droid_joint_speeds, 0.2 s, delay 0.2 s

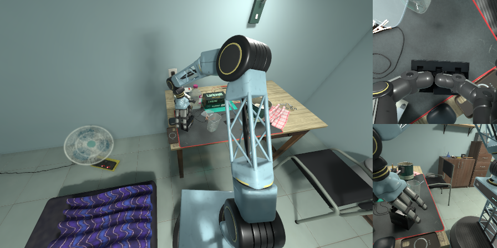R joints -6 40 27 92 -29 72 -111, 672 214 843, -15 -30 -94, -91 42 1, 1, tips 0 -14 159, 30 108 170, 0 10 159, -30 108 170. Torso joints 348. Base. Head 2 48. Camera 19 206 1497, 67 2 -74, 3 -100 0

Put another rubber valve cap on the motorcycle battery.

[-0.01, 0.02, 0.00, 0.00, -0.01, -0.01, 0.01, 1.00, 0.000, 0.009, -0.004, 0.000, 0.000, 0.000, 0.000, 0.010, 0.011, 0.000, 0.000, 0.000, 0.000, 0.000, 0.000, 0.00, 0.00, 0.00]
